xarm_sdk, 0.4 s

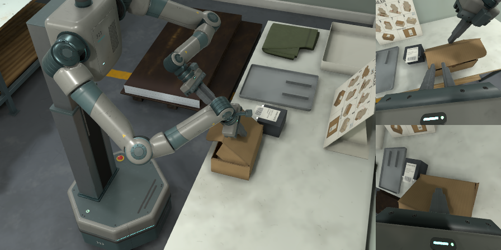R 713 -20 959, 24 43 -87, 7 -90 -43, 0. L 563 71 998, 75 -9 -66, -12 -99 0, 22. Base. Camera 982 -1274 2290, -27 65 -71, 94 34 -4
right.set_servo_cartesian([712.7, -20.3, 958.6, -153.6, -14.5, -2.4])
right.set_gripper_position(0)
left.set_servo_cartesian([563.4, 71.5, 998.0, -179.9, -48.9, -6.9])
left.set_gripper_position(144)
base.move(0.0, 0.0, 0.0)

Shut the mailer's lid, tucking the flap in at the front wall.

right.set_servo_cartesian([712.6, -21.2, 958.0, -153.6, -14.6, -2.4])
left.set_servo_cartesian([569.6, -0.8, 993.0, -180.0, -48.2, -7.1])
base.move(-0.1, 0.0, 0.0)
